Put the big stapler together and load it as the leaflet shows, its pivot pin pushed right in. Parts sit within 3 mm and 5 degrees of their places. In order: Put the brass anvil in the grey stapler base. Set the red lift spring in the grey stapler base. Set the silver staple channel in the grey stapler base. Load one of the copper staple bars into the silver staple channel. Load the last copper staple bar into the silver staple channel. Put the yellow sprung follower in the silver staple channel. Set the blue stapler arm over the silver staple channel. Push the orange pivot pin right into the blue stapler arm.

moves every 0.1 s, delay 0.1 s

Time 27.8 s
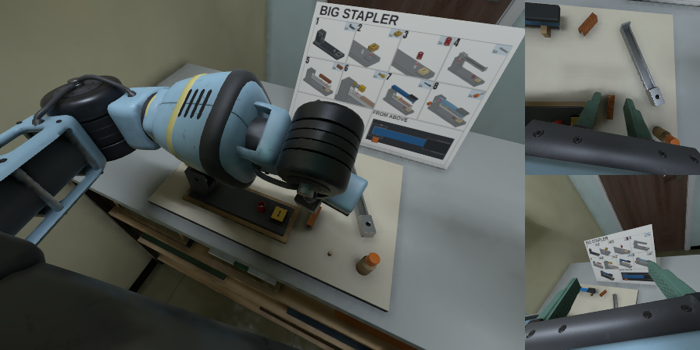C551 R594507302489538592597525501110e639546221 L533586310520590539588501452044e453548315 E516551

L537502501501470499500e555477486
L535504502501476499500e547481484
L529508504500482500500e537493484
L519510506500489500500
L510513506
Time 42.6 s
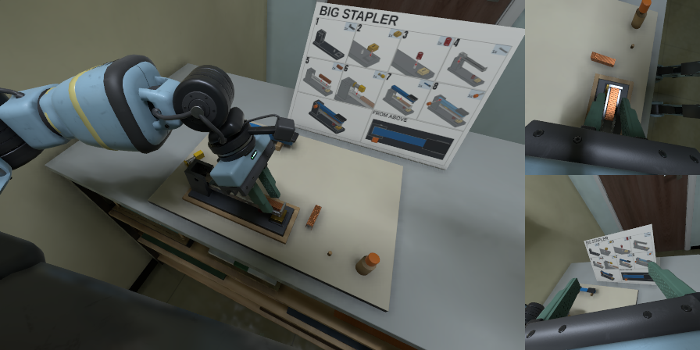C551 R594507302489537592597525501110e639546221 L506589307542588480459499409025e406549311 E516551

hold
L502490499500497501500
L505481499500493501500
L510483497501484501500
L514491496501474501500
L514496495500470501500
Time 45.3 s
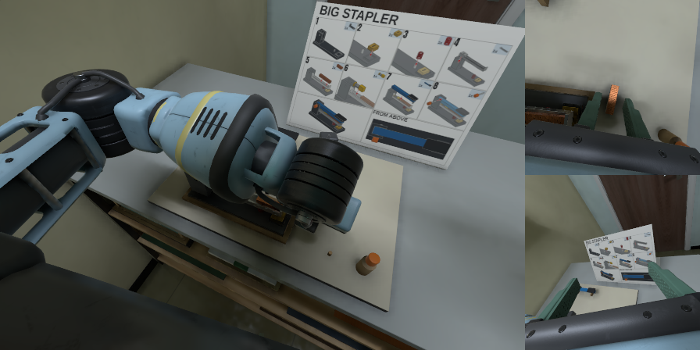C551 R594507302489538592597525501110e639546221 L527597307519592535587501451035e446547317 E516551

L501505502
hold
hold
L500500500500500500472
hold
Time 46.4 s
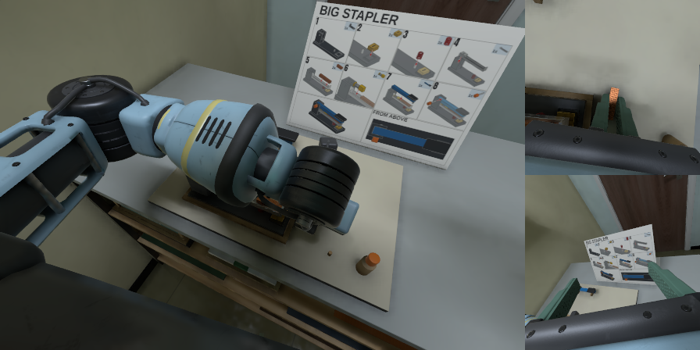C551 R594507302489537592597525501110e639546221 L527598307519592535587501451012e446547317 E516551

L496464501500504500500
L491460502500510500500e485475502
L485466503500519500500
L480476503500527500500
L477486504500531500500
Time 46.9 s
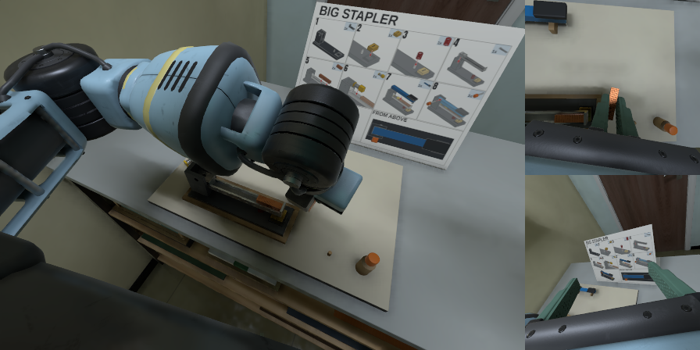C550 R594507302489537592597525501110e639546221 L523580308526592530574501433012e434537318 E516551

L477492504500532500500
L478496504499532500500
L478498504499531500500
L478499504500531500500
L478501504500532500500
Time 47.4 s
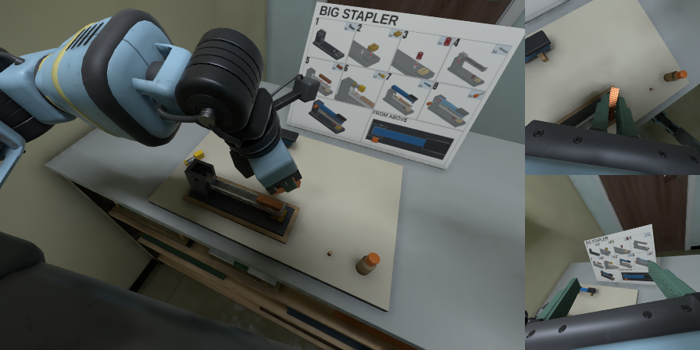C551 R594507302489537592597525501110e639546221 L510576310539592509524500403012e412540313 E516551

L477503504500532500500e475504491
L475504504500531500500
L474508504500530500500
L475513504500526500500
L483517503501515500500
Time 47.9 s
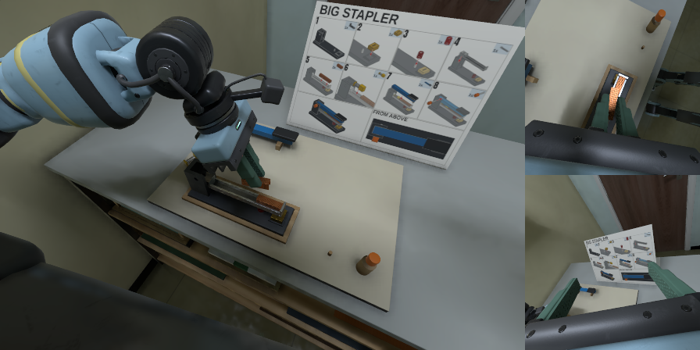C550 R594507301489537592597525501110e639546221 L497579312539591486467499406012e400544308 E516551

L492516502501505501500
L497510501500501501500
hold
hold
hold
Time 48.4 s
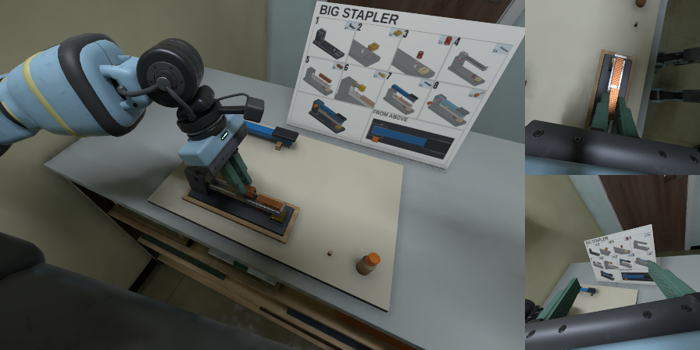C551 R594507301489537592597525501110e639546221 L493584313537591483459499409012e398546307 E516551

L501501499
L502504499
L502505499
L501505500
L500506500
L500506500
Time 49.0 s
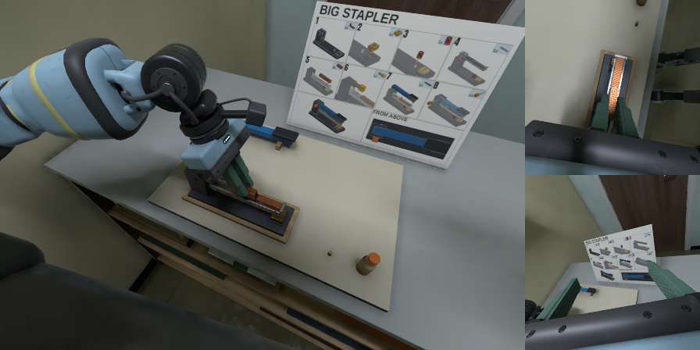C551 R594507301489537592597525501110e639546221 L494586313537591483459499409012e399547307 E516551

L501505500
L501503499
L501502499
L501502500
hold
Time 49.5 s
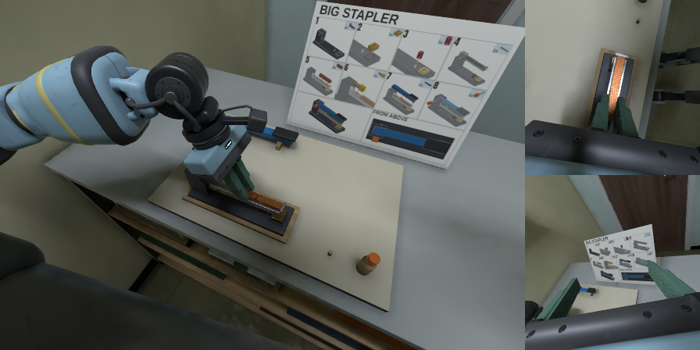C551 R594507301489537592597525501110e639546221 L494589312537591483459500409012e399548307 E516551

hold
L500500500500501500513
hold
hold
hold
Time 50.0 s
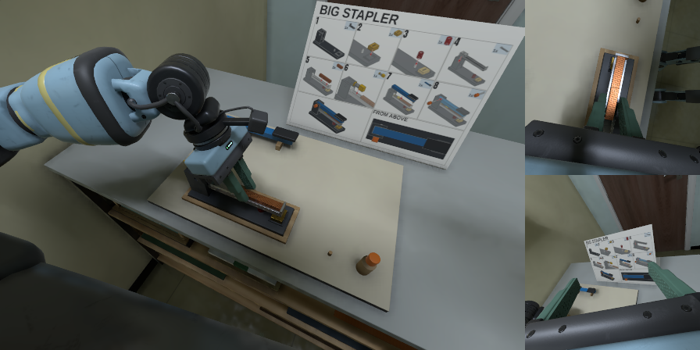C551 R594507301489537592597525501110e639546221 L494589312537591483458500409025e399548308 E516551

hold
hold
L500488500
L497475502500499500500
L487470510500491500500e488482495
L475473519500482500500
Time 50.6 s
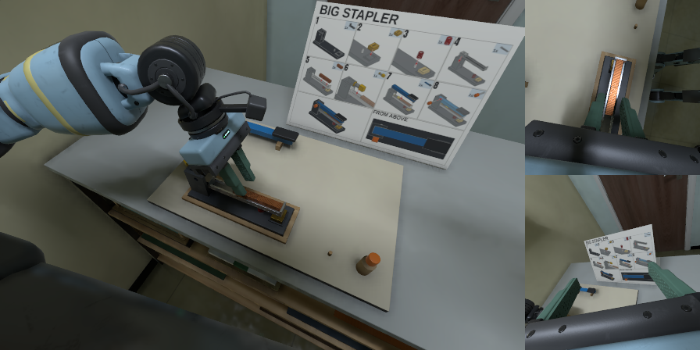C551 R594507302489538592597525501110e639546221 L492580314537591485463499407025e397544307 E516551

L467481524500475500500
L465492526500471500503
L467498525500469500500
L468500524500468501504
L468500524500468501500
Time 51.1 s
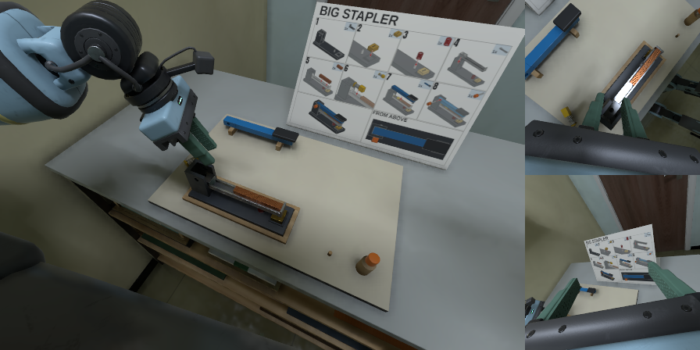C551 R594507302489537592597525501110e639546221 L473576328539592506517499402032e382540296 E516551

L469502525500468500503
L469508528500468500500e486496486
L471515529500471500500e491499490
L482522526500479500500
L492527520500487501500
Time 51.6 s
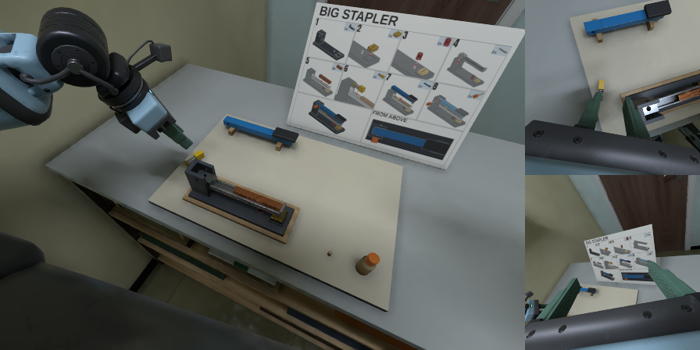C550 R594507302489537592597525501110e639546221 L458582342530592525566499425035e376541290 E516551

L500524513
L503519507500499500500
L503510503
hold
hold
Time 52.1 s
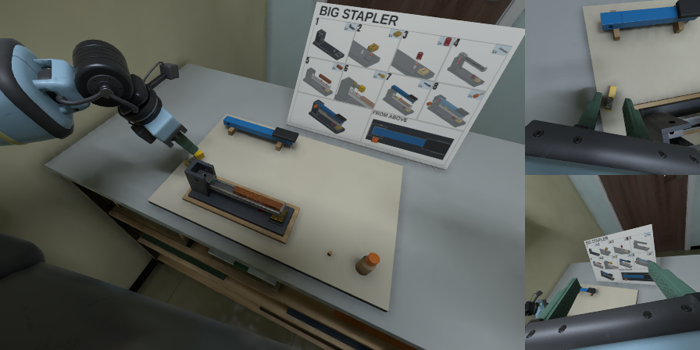C551 R594507302489537592597525501110e639546221 L459590346529592527569499428035e377544292 E516551

hold
L503507502
L505514504501500500500
L506517505
L505516505
L504513504
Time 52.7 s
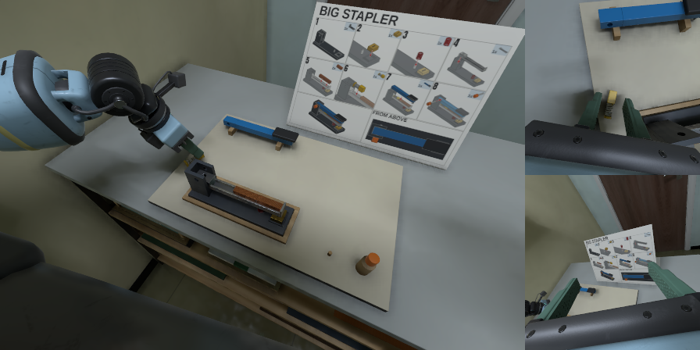C551 R594507302489538592597525501110e639546221 L461597348529592528569500428035e379546293 E516551

L503509502
L501504501
hold
L500500500
L500500500500500500472
hold
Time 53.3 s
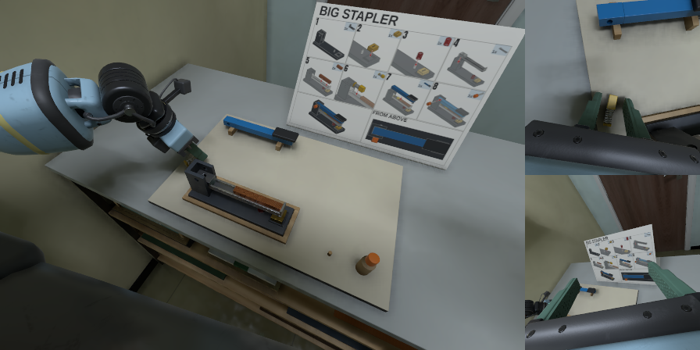C551 R594507302489537592597525501110e639546221 L462599349529592528569500428035e380547294 E516551

hold
hold
hold
hold
L500487500
L500471500
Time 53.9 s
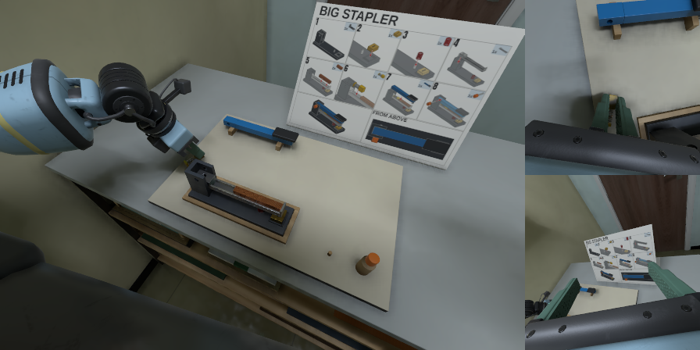C551 R594507302489538592597525501110e639546221 L462599349529592527569500428012e380547294 E516551

L502458498500502500500e500483502
L504452494500505500500
L510456486500516500500
L516464477500528500500
L520477473500533500500
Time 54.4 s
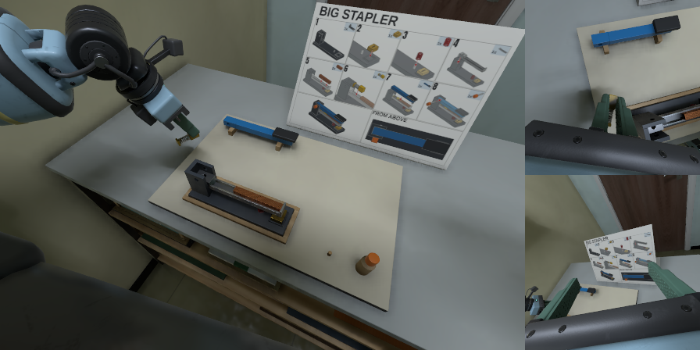C550 R594508302489537592597525501110e639546221 L465576345533592523556500417012e381539296 E516551

L521488471500533500500
L521496470499533500500
L521500470499534500500
L523504469500534500500e515501512
L523507469500533500500
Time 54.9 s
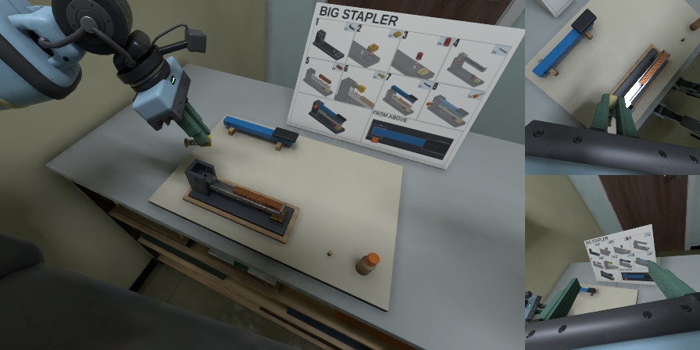C550 R594508302489537592597525501110e639546221 L477571328540592498495500400012e387540301 E516551

L520515472500527500500
L516523477500519500500
L509524486500510500500
L504520495
L501512499
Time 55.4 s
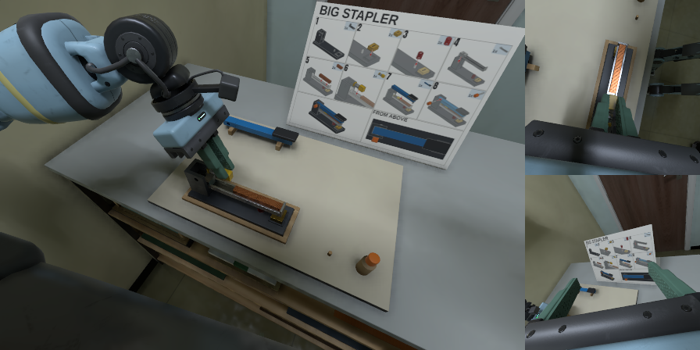C551 R594507302489537592597525501110e639546221 L485581317537592483459500409012e392544304 E516551

hold
hold
hold
L500501501
L500503501500500501500
L500505500499500501500
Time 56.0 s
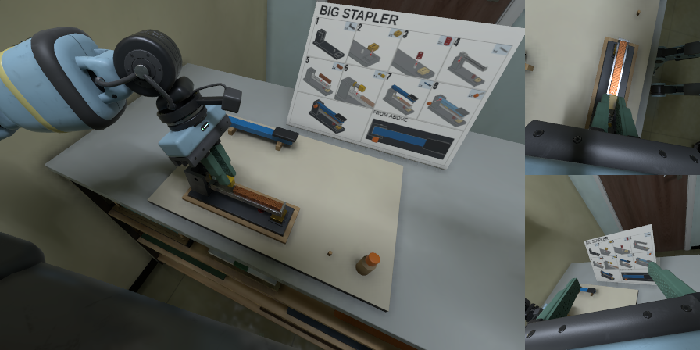C551 R594507302489537592597525501110e639546221 L485583317536592483459500409012e393545304 E516551

L500505500
L500505500
L500506500
L500506499
L500505500
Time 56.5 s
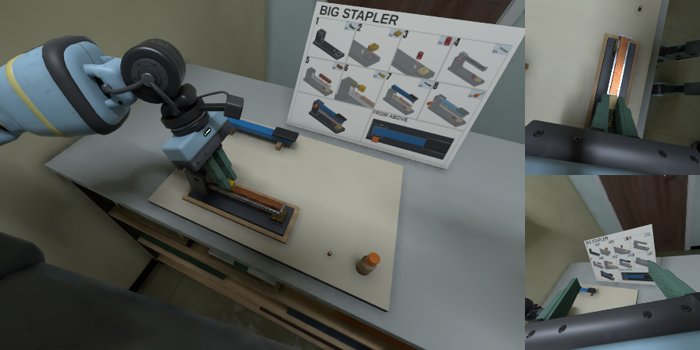C551 R594507302489538592597525501110e639546221 L485586316536592483459499409012e393546304 E516551

L500505500
L500506500
L500505500
L500503500
hold
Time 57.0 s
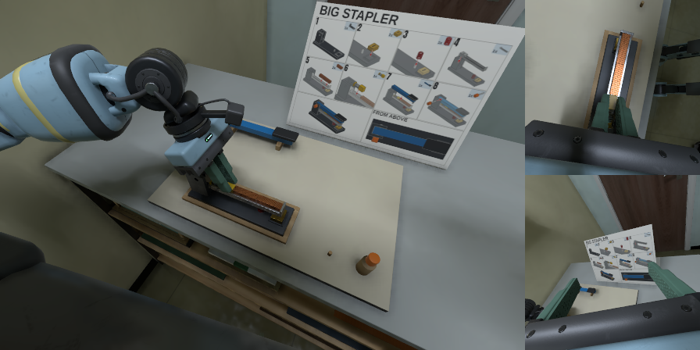C551 R594507302489537592597525501110e639546221 L485589317536592483459499409012e392548304 E516551

hold
L500500500500500500513
hold
hold
hold
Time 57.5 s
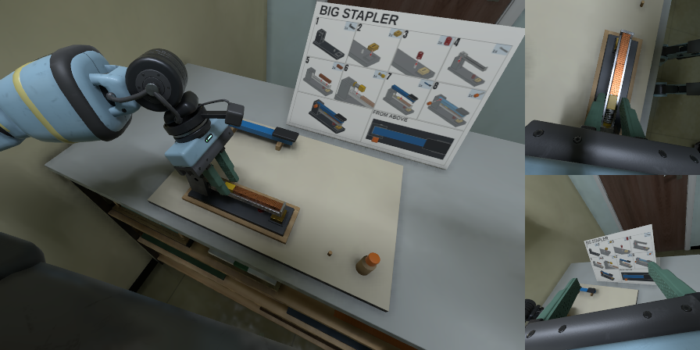C551 R594507302489537592597525501110e639546221 L485589317536592483459499409025e392548304 E516551

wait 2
L501490504
L502480510
L505481525e512491508
L509488539499500499500e518493511
L511495547499500498500e522497512
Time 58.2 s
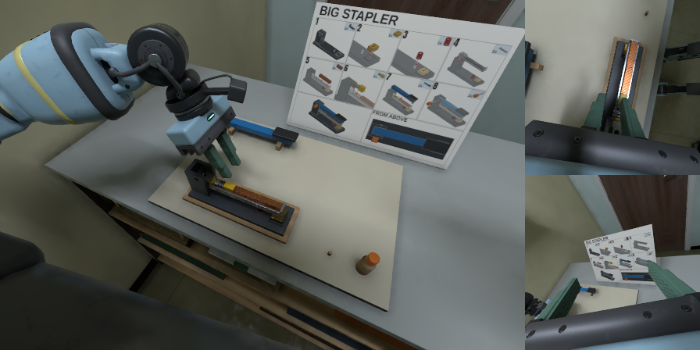C550 R594507302489537592597525501110e639546221 L487582327537591482459499409025e398544307 E516551

L511499549500500498510e525499512
L510500550
L511500550500500498511
L511501548
L511503546500499499500
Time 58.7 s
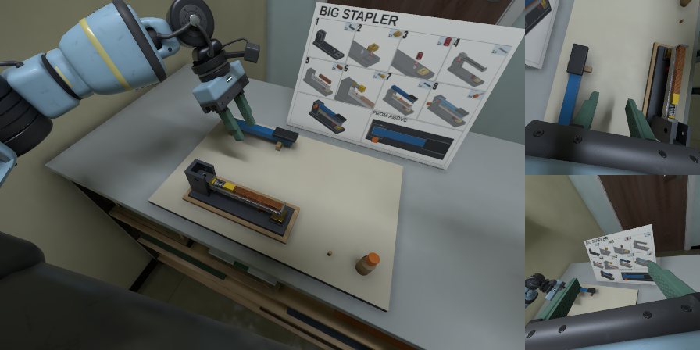C551 R594507302489538592597525501110e639546221 L493582354540590481458499409044e414544314 E516551

L512506539500499499500
L512510530
L510513518
L508514508501500500500
L504510502
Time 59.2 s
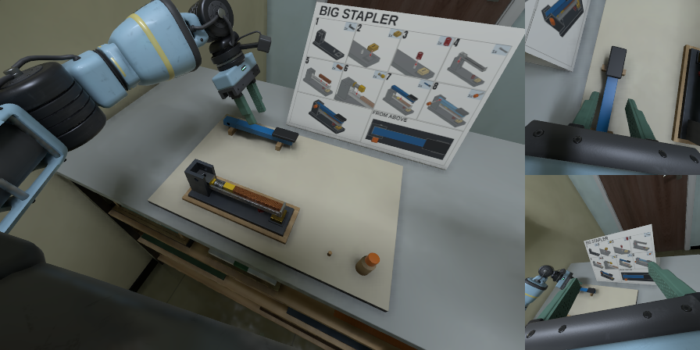C551 R594507302489538592597525501110e639546221 L499587368541589481459499409044e430545317 E516551

hold
hold
hold
L504507499
L507514498
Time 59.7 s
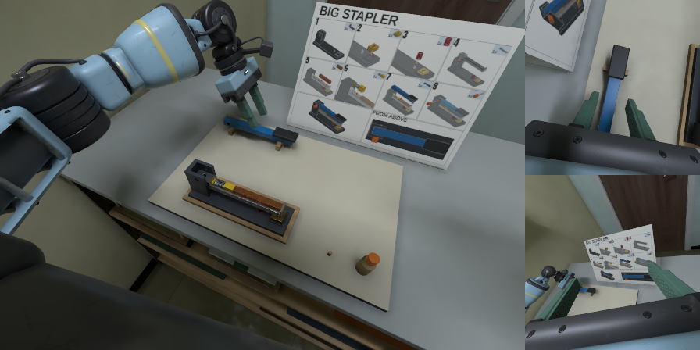C550 R594507302489537592597525501110e639546221 L499589368541589481459499409044e430546317 E516551

L508516497
L507515497
L506512497
L504508498
L502505499
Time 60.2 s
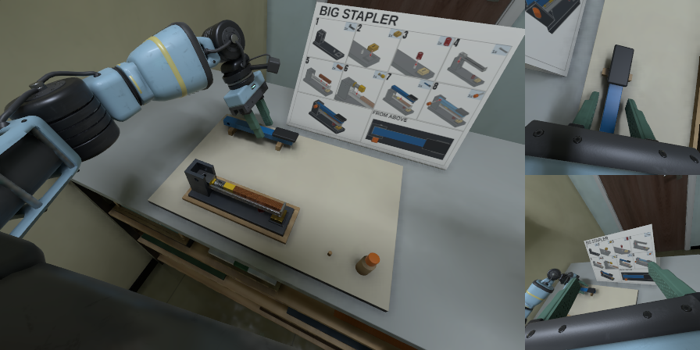C551 R594507302489538592597525501110e639546221 L503596366541589481459499409044e432549317 E516551

hold
hold
L500500500500500499469
hold
hold
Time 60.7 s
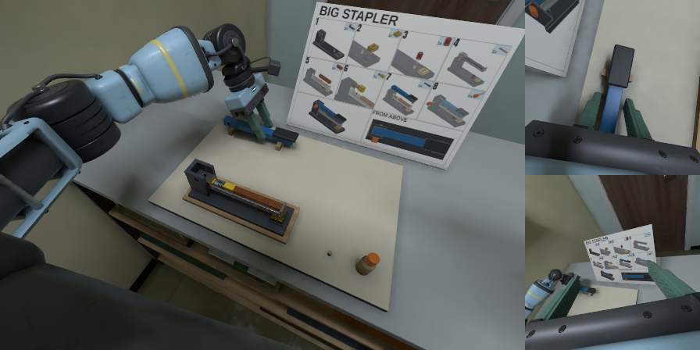C551 R594507302489537592597525501110e639546221 L503597366541589481459500409023e432550317 E516551

hold
hold
hold
L500487499
L500475495
L497470481
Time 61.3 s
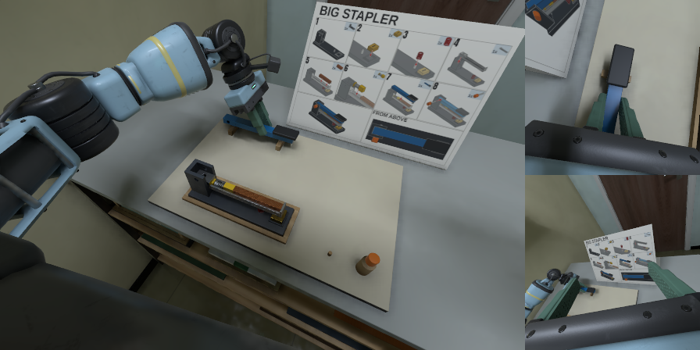C551 R594507302489538592597525501110e639546221 L503592365541589481459500409022e431547317 E516551

L494473466
L492479456
L492486450e462496492
L492491448
L493492448
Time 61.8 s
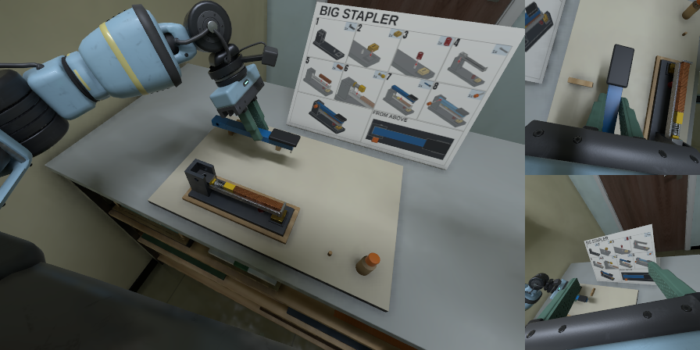C551 R594507302489537592597525501110e639546221 L500581342541589482459500409022e412545313 E516551

L493492449
L492493451
L493495456
L495497463
L496500473
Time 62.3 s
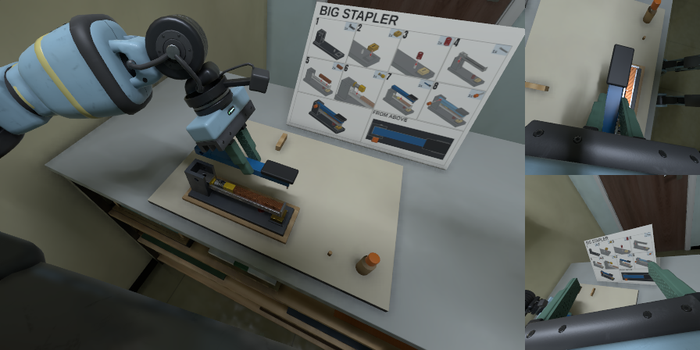C550 R594507302489537592597525501110e639546221 L496578317541589482459500409022e401545309 E516551

L497502481
L499502490
hold
hold
hold
hold
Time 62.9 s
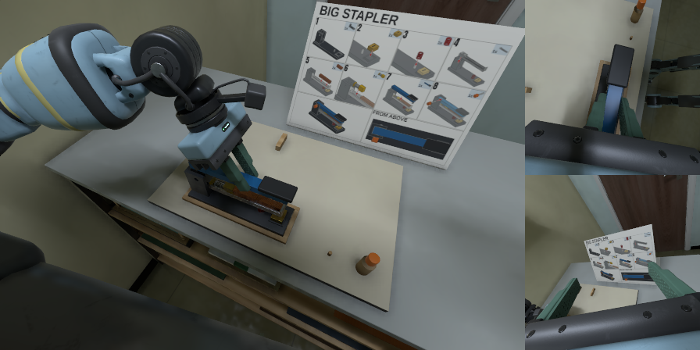C551 R594507302489538592597525501110e639546221 L496579312541589481459500409022e399545308 E516551

L500502500
L500504500
L499505500e498498499
L499505500
L500505500
L500505500
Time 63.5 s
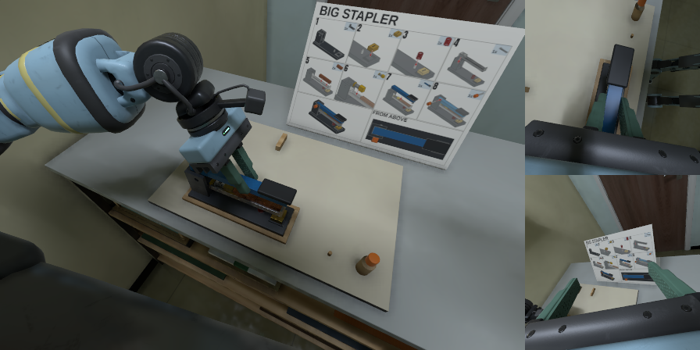C551 R594507302489537592597525501110e639546221 L495582312541589481459500409022e398546307 E516551

L500505500
L500505500
L499506500
L499506500
L499505500
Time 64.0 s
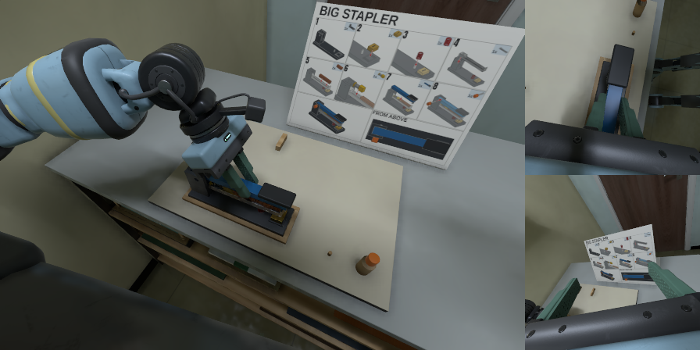C551 R594507302489538592597525501110e639546221 L495585312541589481459500409022e398547307 E516551

L500504500
hold
hold
hold
L500500500500500500512
hold
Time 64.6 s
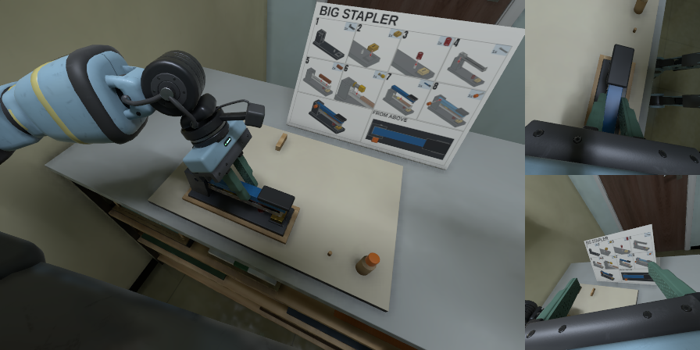C551 R594507302489537592597525501110e639546221 L495586312541589481459500409022e398548307 E516551

hold
hold
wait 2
R506510505498502509497 L500488500
R512520511496504519493 L498476500500499500500
R516524514494506526500 L490468503500496500500
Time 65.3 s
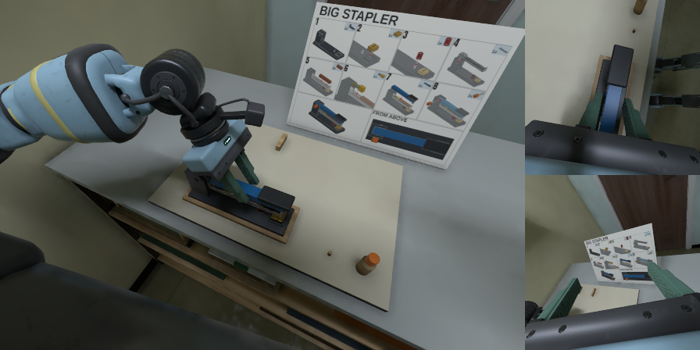C551 R595510303487538591594534499103e640549219 L495583312541589481459500409034e398546307 E516551

R515525514492507530497 L478467506500492500500
R514524514491508531500 L465475509500486500500
R513522513491508531497 L456485511500481500500
R512520512490509530500 L453491513500477500500
R512520511489509530496 L452494513500474500500e459491462
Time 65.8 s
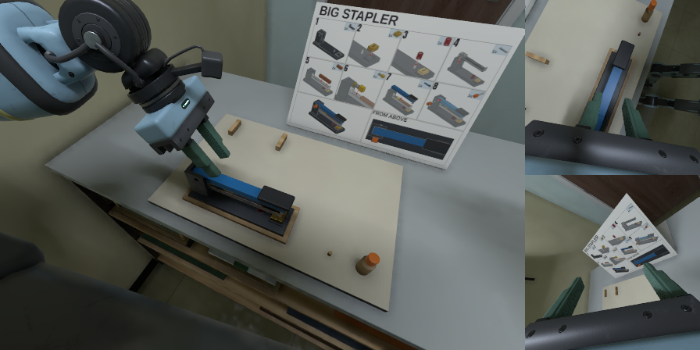C551 R603523311477542588559578478097e638558216 L478570316545589492483500401034e381540295 E516551

R511519510489509529500 L451496513500472500500e464490460
R510520509488509529497 L451495513500472500500
R508520508487509529500 L451495514500472500500
R506521506487509528497 L451496514499472501500
R503520504486509527500 L452496513499474501500
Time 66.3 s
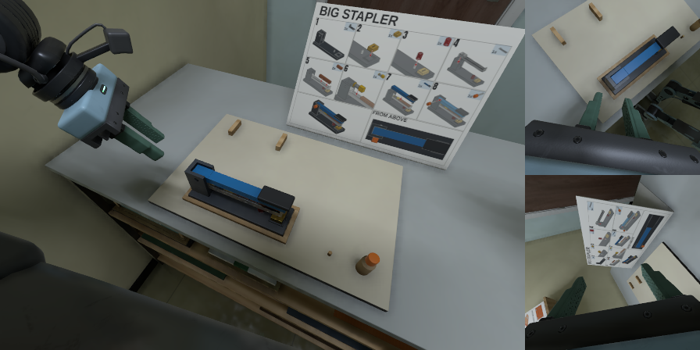C550 R609535316466546582505588453087e636565217 L451567324543589516536500407034e363537273 E516551

R500521502485510527496 L453495513500477500500
R497520499484510527500 L459496511500482500500
R494519496484510527497 L466497509500487501500
R492517494483510527500 L474498507500491501500
R489515492483510526497e497509496 L481498505500494500500
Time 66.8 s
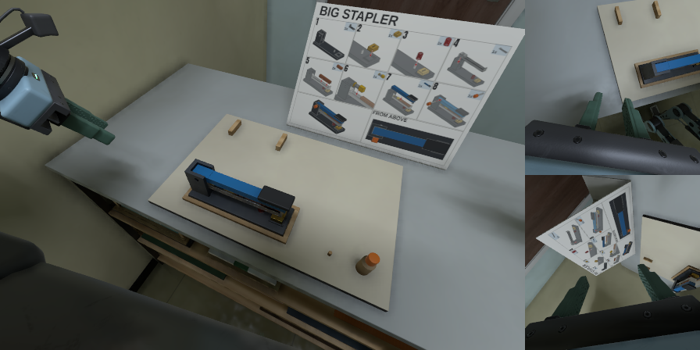C551 R607546316456549576453560435080e635569215 L429565329534589529566500425034e358535259 E516551

R488513490482511525500 L490499503
R487512490481511525496
R487511490481511525500 L500500500
R487510489481511524497
R487509489480511524500 L500500500
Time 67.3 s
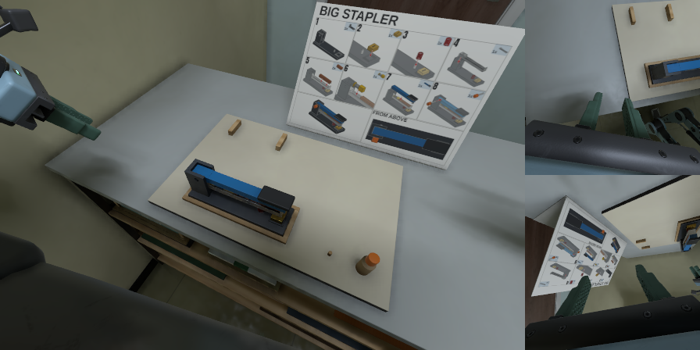C551 R600552310447551568423505436070e634572211 L425564330533589531569499428034e357535257 E516551

R487509489479511523497
R486510489478510523500
R486509489478511522496
R486509489478511521500
R486509489477511521497
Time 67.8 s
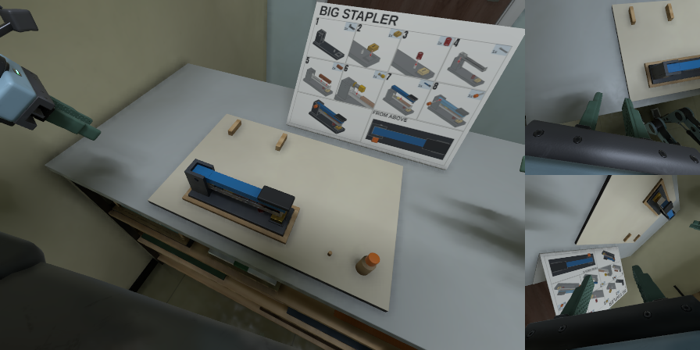C551 R593557304439552560422450463063e634573208 L425565330533589531569500428034e357535258 E516551

R486510489476511521500
R486510489476511520497
R486510489475511519500
R485510488475512518496
R485510488475512517500
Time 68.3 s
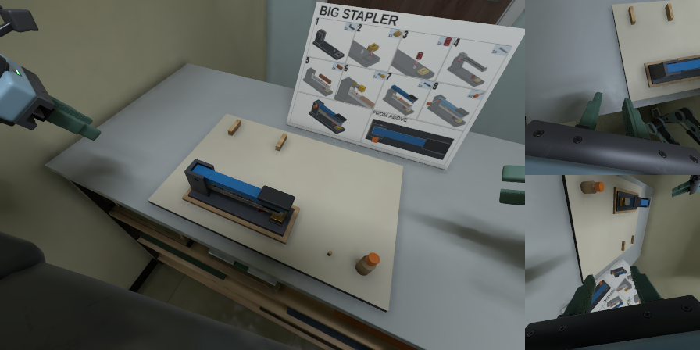C551 R585563298431552550445417510053e635572204 L425565330533589531569500427034e357535258 E516551

R485510488474511517497
R485510488473511517500
R484511487473511516497
R484511487473511515500
R483512487473512514496
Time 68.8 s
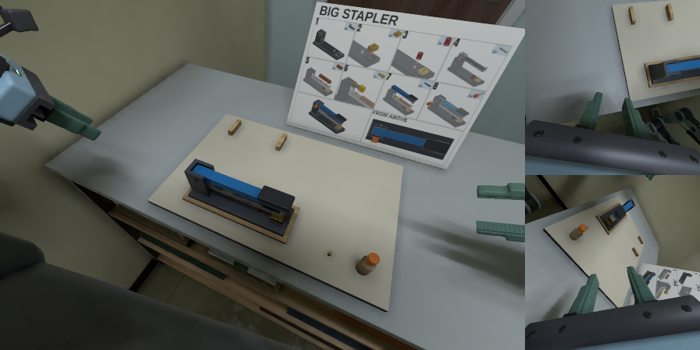C551 R576569291424552539479423561047e636570200 L425565330533589531569500427034e357535258 E516551

R482513486472512513500
R481512486472511513497
R479514486471511513500
R477515487471511512500
R475516488472510510500
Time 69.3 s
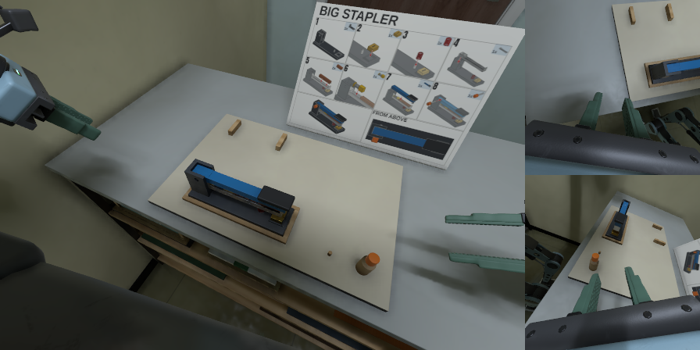C551 R566576283419551529511465593040e637568198 L425565330533589531569500427034e357535258 E516551

R474517491475509509500
R477514496483507506500
R483510500491504503500
R490506500
R497502500499500500500
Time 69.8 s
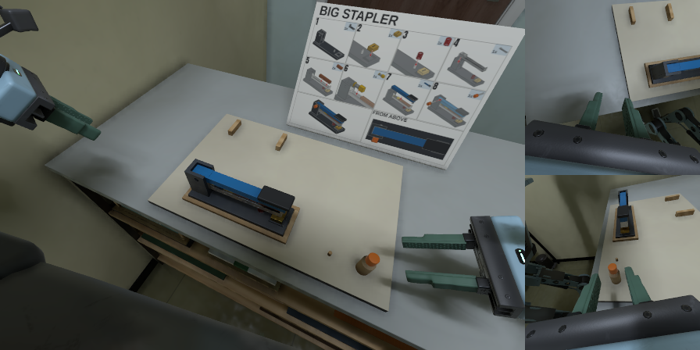C551 R554584280416550522526499597040e635572201 L425565330533589531569500427034e357535258 E516551

hold
hold
R493505502
R487509504
R484510505
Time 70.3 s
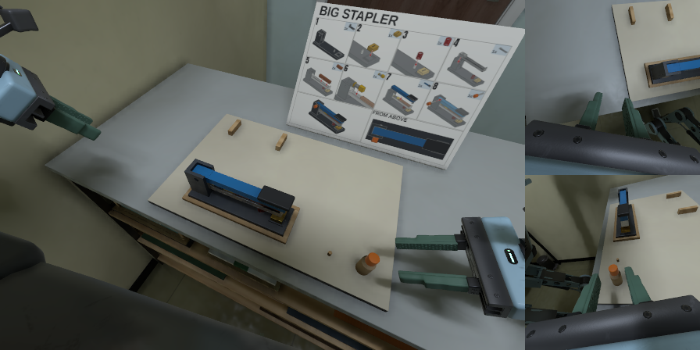C550 R552585281416550522525500597040e633575203 L425564330533589531569500427034e357535258 E516551

R485510505
R488508503
R492505502
R496503501
hold
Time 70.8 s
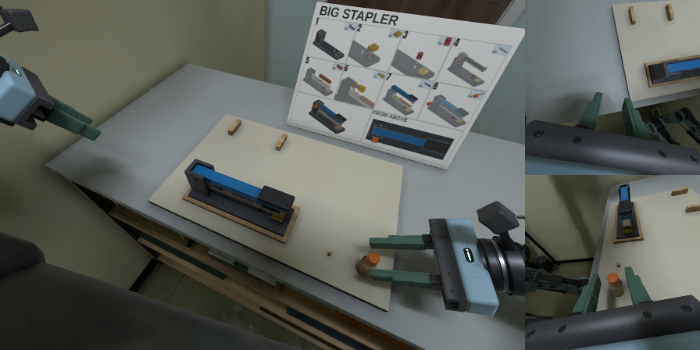C551 R545590283416550522525500597040e631579207 L425564330533589531569500427034e357535258 E516551

R500500500
R500500500501500500469
hold
hold
hold
